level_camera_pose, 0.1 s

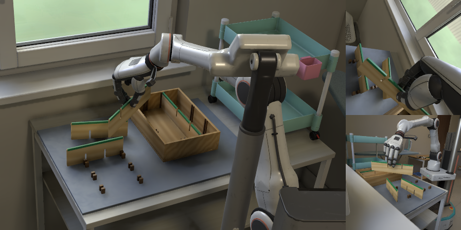R -54 1026 1644, 6 98 21, -92 -3 39, 0, tips 22 56 176, 34 77 178, 9 77 178, -14 61 79, -31 59 72. Base. Camera 1945, 5 54 84, 100 -9 0
R486756661506598521408497539000t500500500i500500500m500500500r500500500l500500500 B500500500

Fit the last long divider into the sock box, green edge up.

R491756664502598522403497524000t502517495i499493497m499491496l501500500
